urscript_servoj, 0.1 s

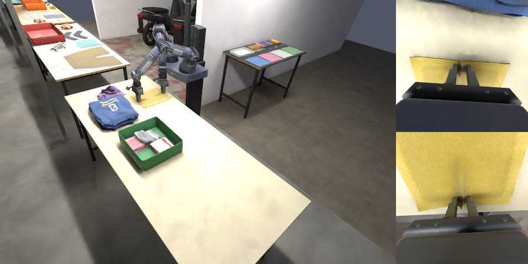R joints -51 73 -5 91 -17 32 62, 338 152 16, 0 0 -100, 5 -100 0, 21. L joints -5 68 -9 68 -17 46 16, 592 165 16, 0 0 -100, 5 -100 0, 21. Torso joints 576. Base. Camera 1264 1683 1045, -52 -56 -64, -77 63 8
servoj([-0.8934, 1.2815, -0.0825, 1.5888, -0.2883, 0.5541, 1.0761]) # right
rq_move(205) # right
servoj([-0.0916, 1.1845, -0.1516, 1.1890, -0.2889, 0.8023, 0.2854]) # left
rq_move(206) # left
set_torso([0.576])
set_base([0.000, 0.000, 0.0000])

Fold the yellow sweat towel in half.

servoj([-0.8910, 1.2879, -0.0838, 1.5895, -0.2892, 0.5478, 1.0755]) # right
rq_move(215) # right
servoj([-0.0887, 1.1873, -0.1510, 1.1871, -0.2886, 0.8015, 0.2832]) # left
rq_move(215) # left
set_base([0.000, 0.000, -0.0001])
